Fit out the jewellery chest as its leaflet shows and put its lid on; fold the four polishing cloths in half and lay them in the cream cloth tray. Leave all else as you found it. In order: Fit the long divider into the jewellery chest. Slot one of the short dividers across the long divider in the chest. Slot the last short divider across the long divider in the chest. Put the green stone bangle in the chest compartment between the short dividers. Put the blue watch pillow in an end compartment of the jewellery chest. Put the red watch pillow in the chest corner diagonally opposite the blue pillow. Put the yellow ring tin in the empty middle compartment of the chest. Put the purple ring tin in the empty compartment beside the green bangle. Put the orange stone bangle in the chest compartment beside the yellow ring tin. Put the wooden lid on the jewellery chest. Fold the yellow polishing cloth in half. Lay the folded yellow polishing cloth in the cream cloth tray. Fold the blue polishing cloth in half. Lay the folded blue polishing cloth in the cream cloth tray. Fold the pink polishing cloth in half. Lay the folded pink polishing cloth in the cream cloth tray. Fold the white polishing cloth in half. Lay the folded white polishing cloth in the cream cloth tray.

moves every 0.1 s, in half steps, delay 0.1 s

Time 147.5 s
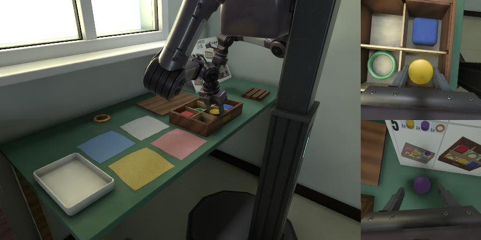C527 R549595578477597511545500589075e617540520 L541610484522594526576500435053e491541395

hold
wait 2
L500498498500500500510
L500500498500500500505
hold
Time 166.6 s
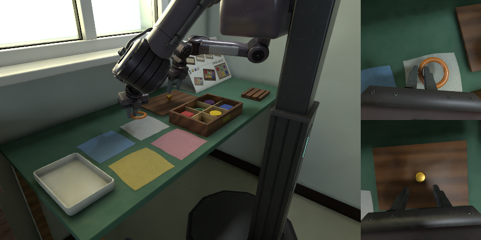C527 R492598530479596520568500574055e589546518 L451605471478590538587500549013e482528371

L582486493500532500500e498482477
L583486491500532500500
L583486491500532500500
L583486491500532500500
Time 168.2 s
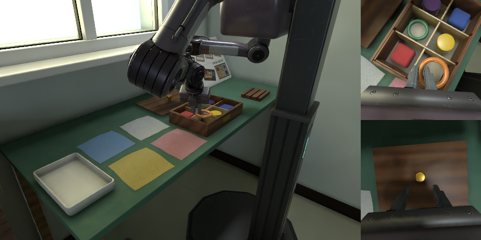C527 R492598531479596520568500574055e589546518 L520600468512590542596500473013e489527363

hold
hold
hold
R502498500 L502510500
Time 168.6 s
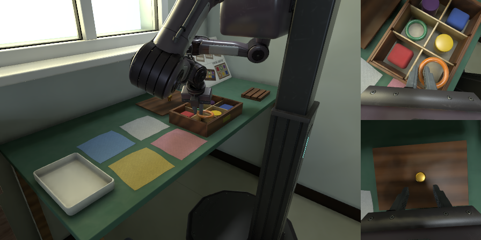C527 R492598530479596520568500574055e589546519 L520600468512590542596500473013e490528363

L502520500
L504524499
L502524498
L502524500
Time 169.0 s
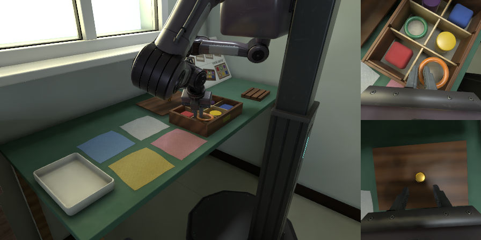C527 R492598531479596520568500574055e589546518 L520605468512590542596500473013e491529364

L502524500
L504520499
L504520499
L502518500
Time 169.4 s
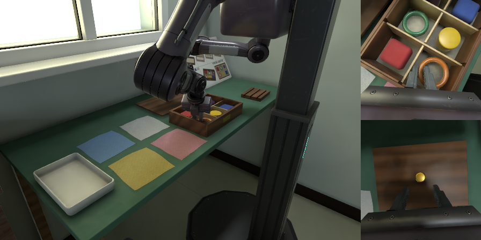C527 R492598531479596520568500574055e589546518 L520609468512590542596500473013e492530364

L502514500
L502510498
L502508498
hold
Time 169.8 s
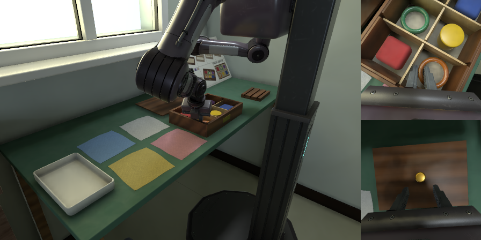C527 R492598531479596520568500574055e589546518 L520613468512590542596500473013e492531365

hold
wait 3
L502502498
hold
hold
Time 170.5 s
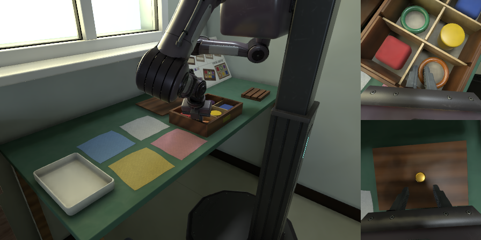C527 R492598531479596520568500574055e589546518 L520613468512590542596500473013e493531365

L502500498500500500510
L502500498500500500505
hold
hold
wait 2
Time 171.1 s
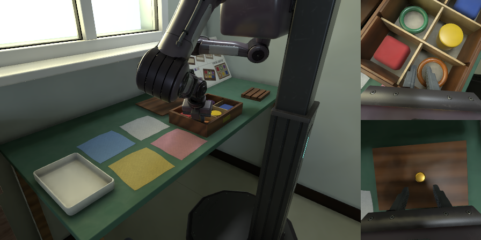C527 R492598531479596520568500574055e589546519 L521613468512590543596500473023e493531365

L500500500
hold
hold
hold
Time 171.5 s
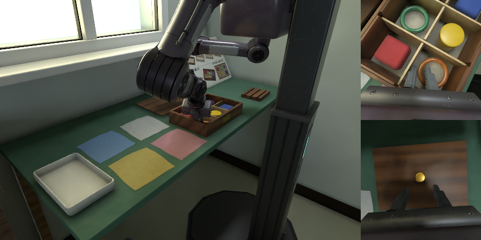C527 R492598531479596520568500574055e589546519 L520614468512590543596500473018e493531365

L500488498
L500476498
L500470498
L500470498
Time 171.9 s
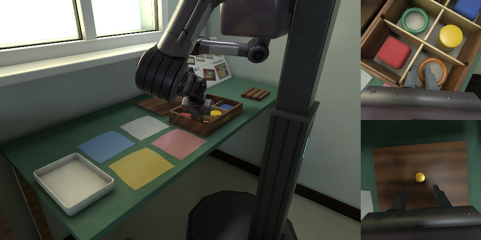C527 R492598531479596520568500574055e589546518 L520612468512590543596500473018e492530364

L502472498
L501468496e486490500
L492452487
L482440475500502500507
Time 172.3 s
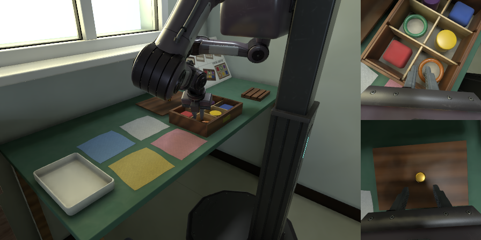C527 R492598531479596520568500574055e589546518 L520604468512590543596500473018e490528363

L472446463502504500500
L461462453504508499515
L456474446505512497500
L450482445507514497516
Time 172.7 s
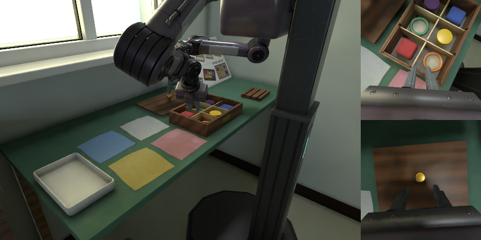C527 R492598531479596520568500574055e589546518 L513593460513589544595500470026e484517356

L449484443507514497500
L449484443507512497508
L451484443506512499500
L454484446506512499500
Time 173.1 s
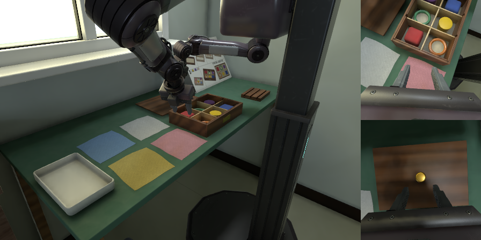C527 R492598530479596520568500574055e589546518 L502590448520586546592499461050e479497348

L471490467504508499500
hold
hold
hold
